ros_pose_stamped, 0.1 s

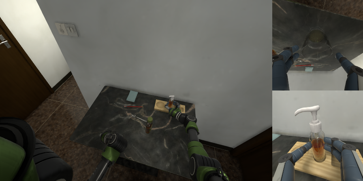R 781 -94 84, 92 26 -30, 27 -96 0, 31, tips 0 -23 144, 12 25 146, -12 24 147. L 385 266 96, 44 13 -89, -12 99 8, 98, tips 0 58 146, 12 -58 147, -12 -58 147. Base. Camera 110 22 884, 66 19 -72, 27 -96 0
right_pose: {position: {x: 0.7809, y: -0.0936, z: 0.0838}, orientation: {x: -0.799, y: -0.109, z: -0.585, w: 0.082}}
right_gripper: {position: 0.0306}
right_thumb: {thumb_x: 0.0000, thumb_y: -0.0235, thumb_z: 0.1440}
right_index: {index_x: 0.0115, index_y: 0.0245, index_z: 0.1464}
right_middle: {middle_x: -0.0115, middle_y: 0.0240, middle_z: 0.1467}
left_pose: {position: {x: 0.3847, y: 0.2656, z: 0.0957}, orientation: {x: -0.048, y: 0.971, z: 0.053, w: 0.228}}
left_gripper: {position: 0.0983}
left_thumb: {thumb_x: 0.0000, thumb_y: 0.0575, thumb_z: 0.1455}
left_index: {index_x: 0.0115, index_y: -0.0579, index_z: 0.1468}
left_middle: {middle_x: -0.0115, middle_y: -0.0578, middle_z: 0.1468}
base: {forward: 0.0000, left: 0.0000, turn_left: 0.000}

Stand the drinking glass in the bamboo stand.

right_pose: {position: {x: 0.7810, y: -0.0938, z: 0.0697}, orientation: {x: -0.800, y: -0.110, z: -0.585, w: 0.082}}
right_gripper: {position: 0.0152}
right_thumb: {thumb_x: 0.0000, thumb_y: -0.0005, thumb_z: 0.1350}
right_index: {index_x: 0.0115, index_y: 0.0044, index_z: 0.1394}
right_middle: {middle_x: -0.0115, middle_y: 0.0059, middle_z: 0.1407}
left_pose: {position: {x: 0.3847, y: 0.2654, z: 0.0722}, orientation: {x: -0.048, y: 0.971, z: 0.053, w: 0.228}}
left_gripper: {position: 0.0902}
left_thumb: {thumb_x: 0.0000, thumb_y: 0.0525, thumb_z: 0.1455}
left_index: {index_x: 0.0115, index_y: -0.0539, index_z: 0.1468}
left_middle: {middle_x: -0.0115, middle_y: -0.0538, middle_z: 0.1468}
base: {forward: 0.0000, left: 0.0001, turn_left: 0.000}
